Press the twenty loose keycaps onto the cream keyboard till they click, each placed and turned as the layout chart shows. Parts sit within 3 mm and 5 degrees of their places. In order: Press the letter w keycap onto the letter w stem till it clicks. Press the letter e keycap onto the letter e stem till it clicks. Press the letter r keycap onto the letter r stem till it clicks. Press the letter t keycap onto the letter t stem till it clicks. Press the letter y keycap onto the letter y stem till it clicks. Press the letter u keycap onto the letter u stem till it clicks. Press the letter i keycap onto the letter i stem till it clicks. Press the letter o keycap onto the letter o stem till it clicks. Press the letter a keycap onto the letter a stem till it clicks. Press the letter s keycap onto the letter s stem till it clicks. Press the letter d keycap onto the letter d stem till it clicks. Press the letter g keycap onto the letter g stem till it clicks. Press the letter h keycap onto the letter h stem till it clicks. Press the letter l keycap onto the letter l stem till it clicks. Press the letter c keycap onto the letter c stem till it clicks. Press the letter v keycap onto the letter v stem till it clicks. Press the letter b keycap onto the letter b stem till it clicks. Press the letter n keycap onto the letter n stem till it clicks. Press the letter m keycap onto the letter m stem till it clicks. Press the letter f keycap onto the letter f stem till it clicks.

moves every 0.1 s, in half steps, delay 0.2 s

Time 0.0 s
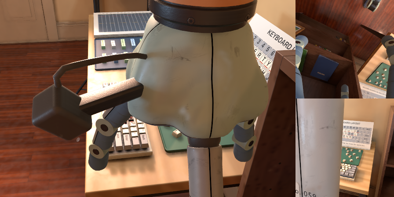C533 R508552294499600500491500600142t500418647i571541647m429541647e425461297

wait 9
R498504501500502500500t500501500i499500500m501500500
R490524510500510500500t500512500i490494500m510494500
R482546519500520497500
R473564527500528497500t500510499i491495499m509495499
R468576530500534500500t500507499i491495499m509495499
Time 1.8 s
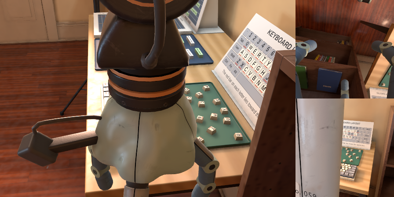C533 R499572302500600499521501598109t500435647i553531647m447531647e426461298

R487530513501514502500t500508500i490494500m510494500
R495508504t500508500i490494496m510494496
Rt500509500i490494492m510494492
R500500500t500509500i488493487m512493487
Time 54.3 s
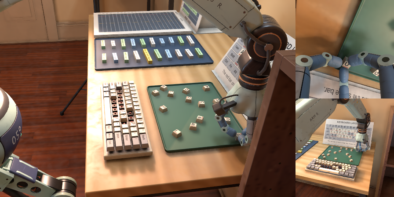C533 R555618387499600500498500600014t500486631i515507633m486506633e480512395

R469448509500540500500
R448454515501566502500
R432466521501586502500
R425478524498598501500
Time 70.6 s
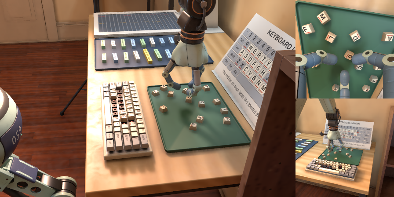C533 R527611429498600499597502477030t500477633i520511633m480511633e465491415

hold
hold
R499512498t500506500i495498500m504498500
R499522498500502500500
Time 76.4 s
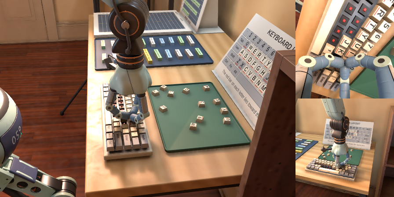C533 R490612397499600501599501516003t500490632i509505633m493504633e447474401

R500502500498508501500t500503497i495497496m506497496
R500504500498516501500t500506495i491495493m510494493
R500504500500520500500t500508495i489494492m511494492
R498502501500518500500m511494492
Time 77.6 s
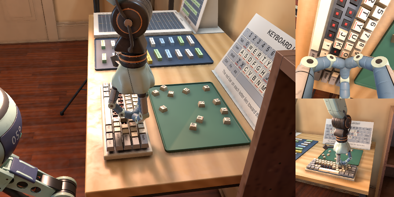C533 R492610395499600500600501501000t500493632i506503633m495503633e447473400

R498502501
R495506509t500501499
R491510517
R493512513
R497512505
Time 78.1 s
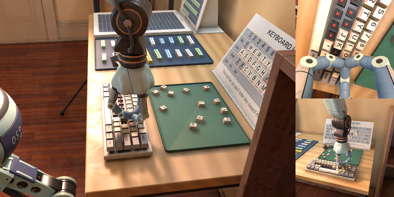C533 R491611396499600500600501501000t500492632i507503633m494504633e447473401

R500514500
R500516500
R500520500m503499498
R497522500t500504498i494497496m507497496
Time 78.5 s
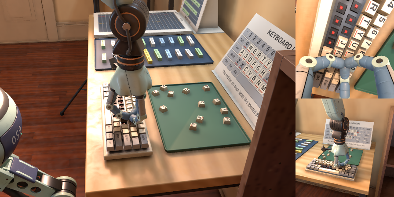C533 R491613397499600500600501501000t500492632i507503632m495503633e448474401

R497522500t500506497i491495494m510495494
R497518500
R498502501t500506498
R498486501
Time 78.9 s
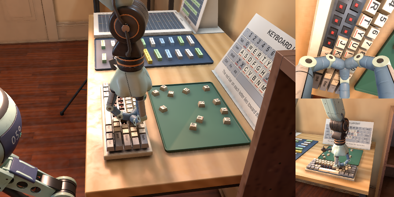C533 R491614397500600500600500501000t500493630i507503630m495503630e449474401

R498486501i490495495m510494494
Rt500506497i490495494
hold
hold
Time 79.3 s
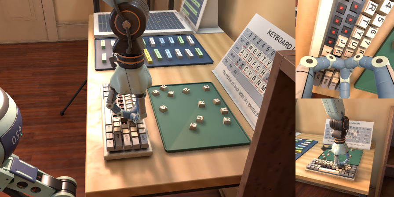C533 R491612398499600500600501501000t500493631i507503632m495503632e447473401

R507476505500498500500i491496493
R517456515t500501498i496499496m504498495
R540460535500494500500t500492501i506504499m494504499
R562474556500490500500t500484502i513508500m486509500
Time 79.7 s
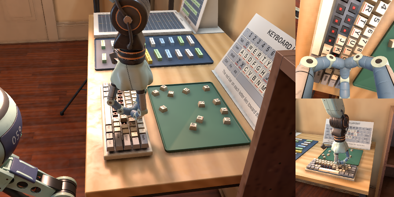C533 R492608398499600500600501502000t500493632i506503632m495503633e445472401

R577488569500488500500t500486501i513508501m486508501
R584496577500488500500m490506501
R584500577500488500500m496502500
R585500578502486499500i501501500
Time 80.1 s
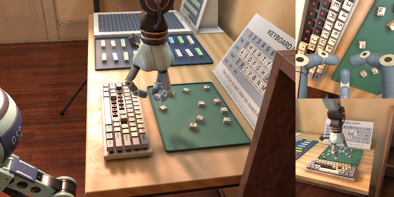C533 R506603411499600499600501510025t500478633i518510632m483510633e447474405

R585500578502486499500
R584504577502488499500
R584512577502488499500
R581522573502486499500
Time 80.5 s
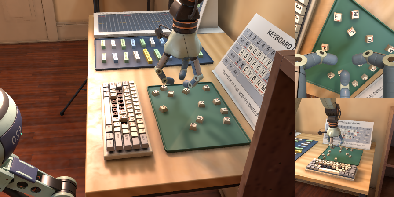C533 R524603427498600499598502519030t500477632i520511633m481511633e458483412

R571534564502488499500
R554542549500492497500
R532542528500496497500
R513538510
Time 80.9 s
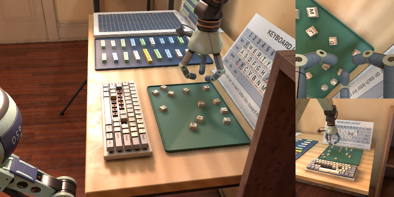C533 R540609442498600500596502528030t500477632i520511633m481511632e470498420

R503522500
R499508498
hold
hold
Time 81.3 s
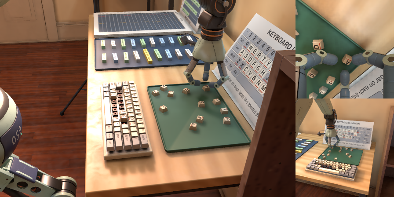C533 R543616445499600500596501529030t500477632i520511633m481511632e474505423

R499512498t500506500i496498500m504497500
R499522498500498500500
R500516500i496498500m504497500
Rt500503500i496497500m504498500
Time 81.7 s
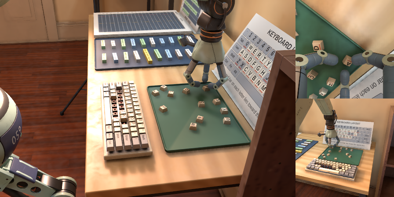C533 R543617444499600500596501529025t500480633i518511633m482510633e474505423

R500500500t500503500i496497500m504498500
Rt500500499i498499499m502499499
Rt500502499i496498498m504498498
Rt500501499
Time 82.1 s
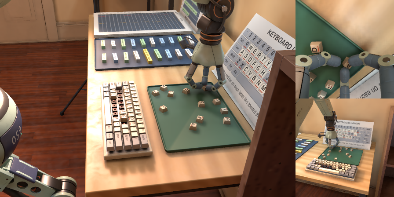C533 R543619444499600500595501530016t500484633i514508633m486508633e474506423

hold
Ri496499498
Rt500501500
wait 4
R500494500
R499486498
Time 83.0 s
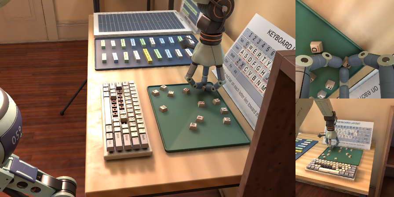C533 R543619444499600500595501530014t500486631i514507633m486506633e474506423

R490466497500494500500
R476450496500484503500
R444448488498464501500
R413456480500442500500
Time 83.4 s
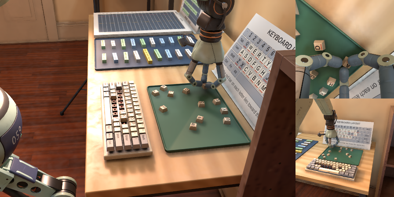C533 R542615444499600500595501531014t500486631i514507633m486506633e473504423

R392466476500430500500
R386478475500426500500
R385490477501424502500
R385498477500426503500
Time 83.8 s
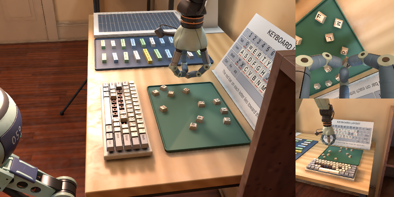C533 R526605441500600499576501564014t500486631i514507633m486506633e461487419

R383502475498424501500
R386506475498426501500
R395516476500430503500m504499498
R408524481500440503500
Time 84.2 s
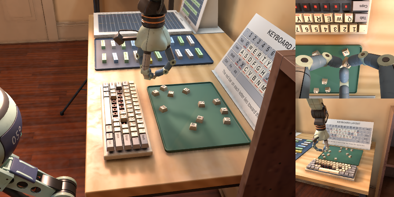C533 R500604435500600500530500596014t500486631i514507633m486506633e447474415

R442528488500462503500
R475528494498482501500
R494526499
R498520501
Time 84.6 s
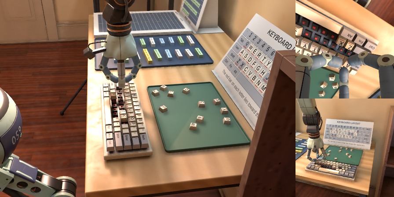C533 R482607432500600500489500599014t500486631i514507633m486506633e440470414

R500510500
hold
hold
R500500500
